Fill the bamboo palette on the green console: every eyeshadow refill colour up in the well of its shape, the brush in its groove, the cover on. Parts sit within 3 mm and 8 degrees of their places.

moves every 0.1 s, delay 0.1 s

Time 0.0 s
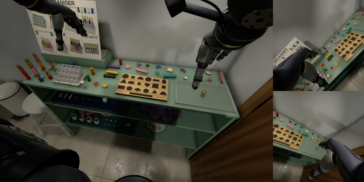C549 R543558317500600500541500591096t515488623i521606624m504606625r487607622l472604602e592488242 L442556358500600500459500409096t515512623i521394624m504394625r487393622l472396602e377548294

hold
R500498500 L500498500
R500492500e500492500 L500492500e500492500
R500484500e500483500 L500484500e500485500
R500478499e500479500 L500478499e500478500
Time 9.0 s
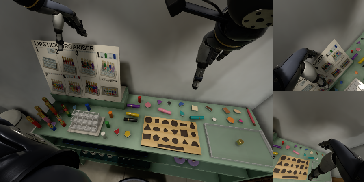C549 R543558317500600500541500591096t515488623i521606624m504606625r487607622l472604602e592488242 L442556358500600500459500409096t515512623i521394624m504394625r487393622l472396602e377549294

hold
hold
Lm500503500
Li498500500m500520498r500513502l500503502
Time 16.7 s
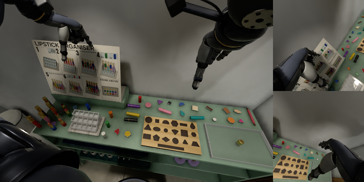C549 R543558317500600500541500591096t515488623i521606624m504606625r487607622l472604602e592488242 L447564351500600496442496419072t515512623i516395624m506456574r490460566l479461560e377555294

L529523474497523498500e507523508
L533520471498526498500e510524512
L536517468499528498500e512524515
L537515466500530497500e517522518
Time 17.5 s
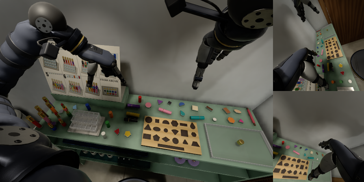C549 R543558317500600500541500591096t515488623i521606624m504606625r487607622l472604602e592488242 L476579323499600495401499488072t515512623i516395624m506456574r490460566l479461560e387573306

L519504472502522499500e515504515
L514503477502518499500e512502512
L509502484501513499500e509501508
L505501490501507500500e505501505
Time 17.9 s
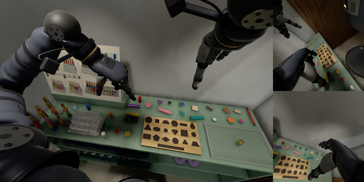C549 R543558317500600500541500591096t515488623i521606624m504606625r487607622l472604602e592488242 L483580312500600500402500519072t515512623i516395624m506456574r490460566l479461560e394575313

hold
hold
hold
L499506501t500494502i500506502
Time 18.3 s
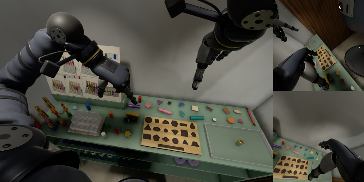C549 R543558317500600500541500591096t515488623i521606624m504606625r487607622l472604602e592488242 L484581311500600500403500523072t515512623i516395624m506456574r490460566l479461560e396576315

L497514501t500488501i500511501
L496522502i500512501
L495527503t500489500i500511500
L494532503500500499500t500489500i500512500
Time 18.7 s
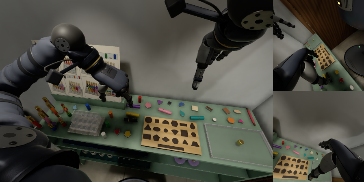C549 R543558317500600500541500591096t515488623i521606624m504606625r487607622l472604602e592488242 L483588311500600500403500523054t515501624i516407625m506456574r490460566l479461560e392576311

L493535503t500487500i500512500
L493538503500499500500t500488500i500512500
L493539504t500490500i500505500
L494539504t500497500i500505500
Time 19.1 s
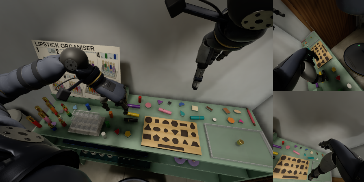C549 R543558317500600500541500591096t515488623i521606624m504606625r487607622l472604602e592488242 L480604313500600500402500522033t515487625i516421626m506456574r490460566l479461560e384575301

L494539504t500498500
L494540504t500501500i500502500
L494540503500499500500t500494499i500507499m500500499r500500499l500500499
L494540503t500498500i499500500m501500500r499500500l500501500
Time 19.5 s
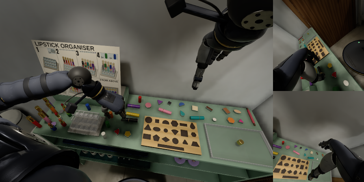C549 R543558317500600500541500591096t515488623i521606624m504606625r487607622l472604602e592488242 L477622315500600500402500522029t515484625i516424626m506456574r490460566l479461560e381574296

L494539503t500494499i500505499m500500499r500500499l500500499
L495538502t500501500i500497500m500500501r500500501l501500500
L496536502i500498500
L497532502
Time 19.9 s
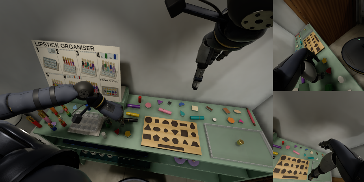C549 R543558317500600500541500591096t515488623i521606624m504606625r487607622l472604602e592488242 L475639316500600499402500521024t515480624i516427625m506456574r490460566l479461559e381579293

L497527501
L498521501
L499515500
L500508500
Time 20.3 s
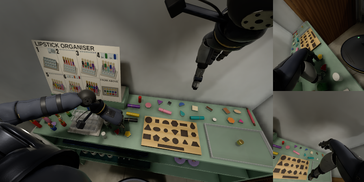C549 R543558317500600500541500591096t515488623i521606624m504606625r487607622l472604602e592488242 L474651316500600499402500521026t515482624i515425625m506456575r490460566l479461559e382585290

L500502500500499500500
hold
hold
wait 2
L501507499500501500500
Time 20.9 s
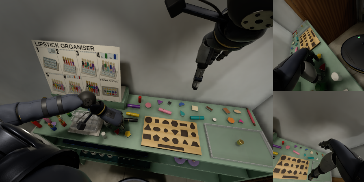C549 R543558317500600500541500591096t515488623i521606624m504606625r487607622l472604602e592488242 L474652316500600500402500520026t515482624i515425625m506456575r490460566l479461559e382586290

L501514499
L500510499
hold
hold
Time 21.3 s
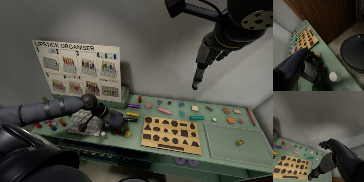C549 R543558317500600500541500591096t515488623i521606624m504606625r487607622l472604602e592488242 L474656316500600499402500521026t515482624i515425625m506456575r490460566l479461559e383588289

L501500500
hold
hold
L500502500
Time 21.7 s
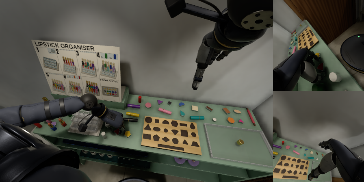C549 R543558317500600500541500591096t515488623i521606624m504606625r487607622l472604602e592488242 L474656316500600500402500521026t515482624i515425625m506456575r490460566l479461559e383589289

L500504500
L500504499
L500504499
L500505500
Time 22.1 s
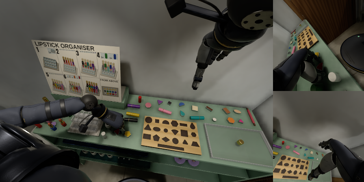C549 R543558317500600500541500591096t515488623i521606624m504606625r487607622l472604602e592488242 L474657316500600499402500521026t515482624i515425625m506456575r490460566l479461559e383589289

L500505500
L500504500
L500500500
hold
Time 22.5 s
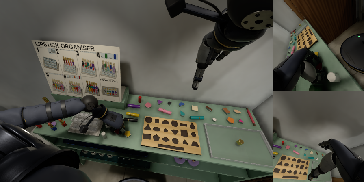C549 R543558317500600500541500591096t515488623i521606624m504606625r487607622l472604602e592488243 L474658316500600500402500521026t515482624i515425625m506456575r490460566l479461559e384590289

hold
hold
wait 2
L499499501i499499500
L499499501501500500500
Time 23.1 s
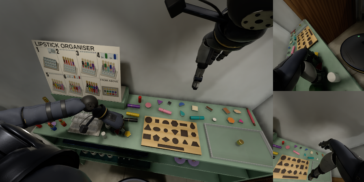C549 R543558317500600500541500591096t515488623i521606624m504606625r487607622l472604602e592488242 L474658316500600500402500521027t515482624i515425625m506456575r490460566l479461559e384590289

L499499501
hold
hold
Li501500500
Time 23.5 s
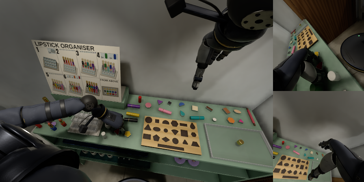C549 R543558317500600500541500591096t515488623i521606624m504606625r487607622l472604602e592488242 L474658316500600500402500521027t515482624i515424625m506456575r490460566l479461559e383589289

Lt500496500i501504500
Li500505500
Lt500496500
Lt500496500i500504500
Li500504500
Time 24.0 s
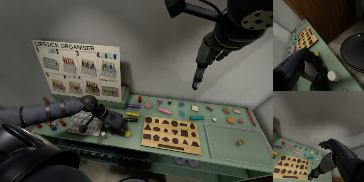C549 R543558317500600500541500591096t515488623i521606624m504606625r487607622l472604602e592488242 L474658316500600500402500521022t515479624i515428625m506456575r490460566l479461559e383589289

Lt500497500i500504500
Lt500497500i500504500
Lt500496500i500504500
Li500504500
